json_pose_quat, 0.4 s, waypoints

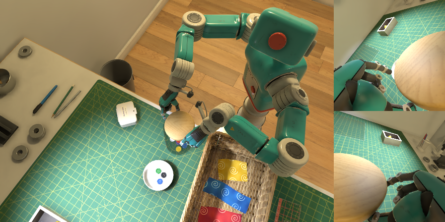R 407 67 179, -8 47 -88, 99 14 -2, 22, tips 8 7 83, 16 54 84, 4 24 47, -6 22 45, -13 23 41. L 373 168 186, 12 -20 -97, -90 -44 -2, 31, tips 13 -1 81, 12 -60 83, 4 -24 48, -6 -22 45, -13 -22 41. Camera 476 458 1060, -6 -42 -91, -97 25 -5
{"right": {"position": [0.407, 0.067, 0.179], "rotation": [0.194, -0.637, -0.730, -0.156], "gripper": 0.022, "thumb": [0.008, 0.007, 0.083], "index": [0.016, 0.054, 0.084], "middle": [0.004, 0.024, 0.047], "ring": [-0.006, 0.022, 0.045], "little": [-0.013, 0.023, 0.041]}, "left": {"position": [0.373, 0.168, 0.186], "rotation": [0.052, 0.843, -0.525, 0.106], "gripper": 0.031, "thumb": [0.013, -0.001, 0.081], "index": [0.012, -0.060, 0.083], "middle": [0.004, -0.024, 0.048], "ring": [-0.006, -0.022, 0.045], "little": [-0.013, -0.022, 0.041]}}

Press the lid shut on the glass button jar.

{"right": {"position": [0.408, 0.050, 0.179], "thumb": [0.009, 0.007, 0.083], "index": [0.016, 0.053, 0.084], "ring": [-0.007, 0.021, 0.044]}, "left": {"position": [0.373, 0.169, 0.185], "gripper": 0.030, "thumb": [0.014, -0.001, 0.081], "ring": [-0.006, -0.021, 0.044], "little": [-0.012, -0.023, 0.041]}}
